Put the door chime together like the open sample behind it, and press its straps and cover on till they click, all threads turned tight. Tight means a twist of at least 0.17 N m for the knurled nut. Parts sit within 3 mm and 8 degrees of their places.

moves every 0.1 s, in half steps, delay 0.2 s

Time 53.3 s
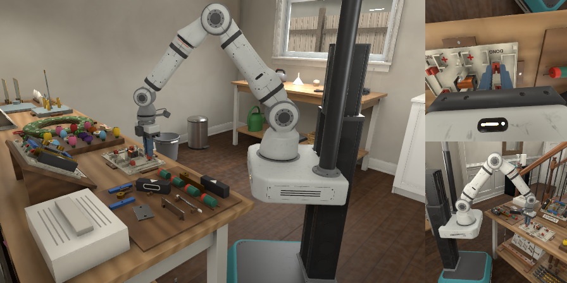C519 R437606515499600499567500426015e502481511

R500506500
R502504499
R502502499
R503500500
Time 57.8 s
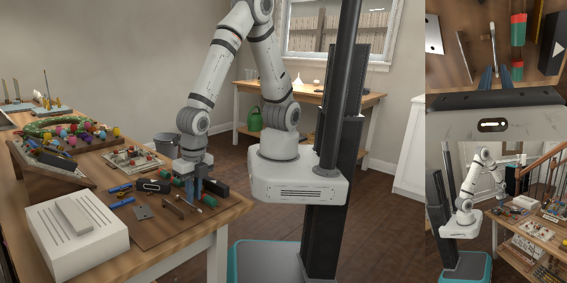C519 R487608432499600500575501566017e527475471

hold
hold
R500508500
R500520500502500499500
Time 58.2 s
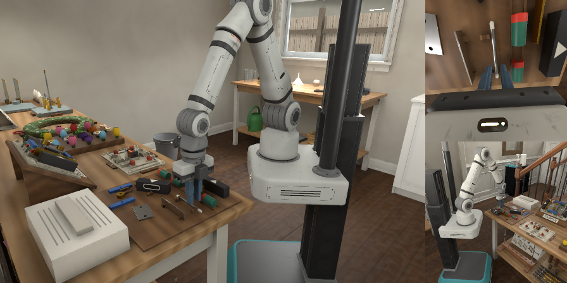C519 R487608432499600499575501566017e527475471

R500526500
R500524500500500500483
R500514500
hold
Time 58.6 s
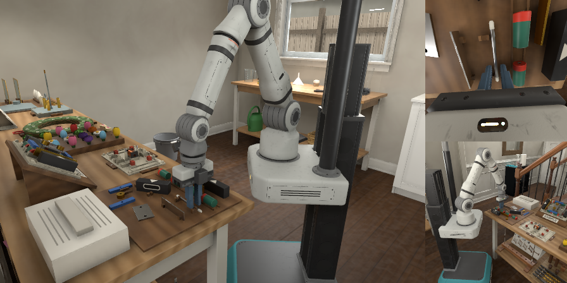C519 R487613432499600500575501566010e524477469

hold
R500498500
R500484500
R500468500
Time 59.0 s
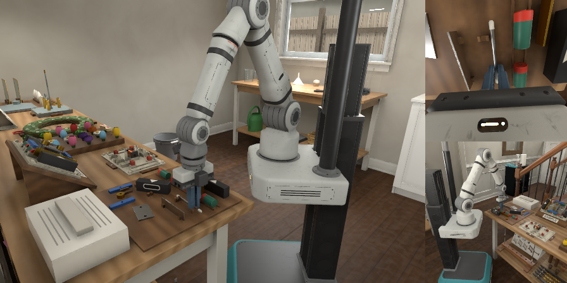C519 R487613432499600500575501566007e524477468

R497448505
R491440514
R473456539
R453480565
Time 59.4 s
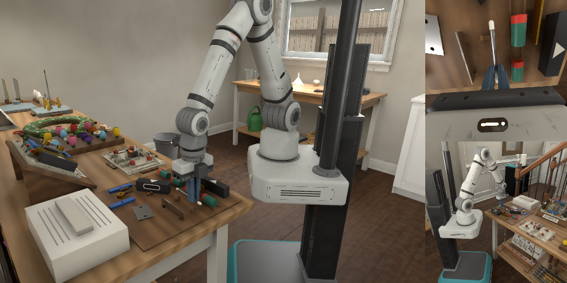C519 R486603434499600499575501566007e529473474

R434496589502500499500
R425500602
R423500609
R421500611
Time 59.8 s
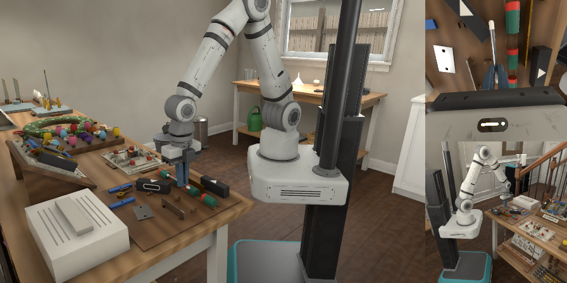C519 R474601449500600499575500566007e524472482

R421500611
R421500611
R421498611503498500500
R420498609
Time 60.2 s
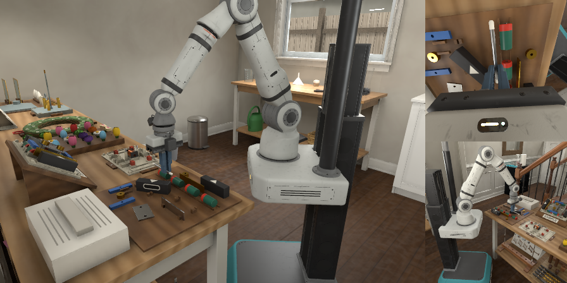C519 R458602472500600499575500566007e517473492

R423502607500498500500
R428504600
R443512578
R461524553
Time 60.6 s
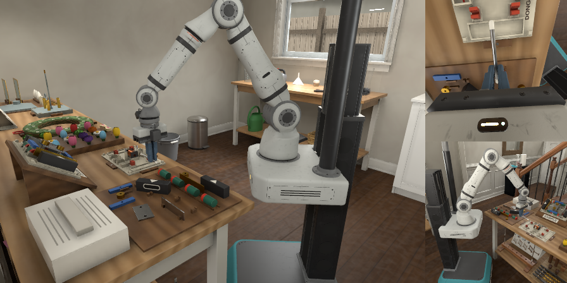C519 R443602494501600499574500567007e508478502

R480532526
R492534509
R500522500
hold
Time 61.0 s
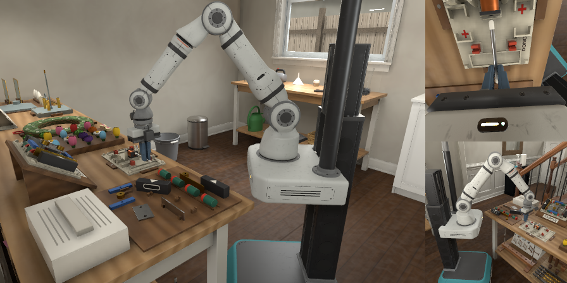C519 R438608501500600500574500567007e501482504

hold
hold
R497498503
R494498505
